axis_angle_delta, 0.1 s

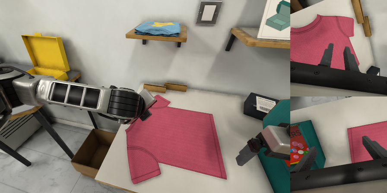R 312 -256 928, 0 0 -100, 0 100 0, 110. L 453 86 919, 68 -9 -73, 52 -64 57, 26. Base. Head 12 40. Camera 123 17 1261, 75 16 -64, 21 -98 0

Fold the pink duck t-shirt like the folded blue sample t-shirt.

right position: 0.0 0.0 0.0; rotation: -0.80 0.59 -0.05 0.1
left position: 0.0 0.1 0.0; rotation: -0.84 -0.32 -0.45 0.1
base: 0.0 0.0 -1.3
head: 0.1 0.0
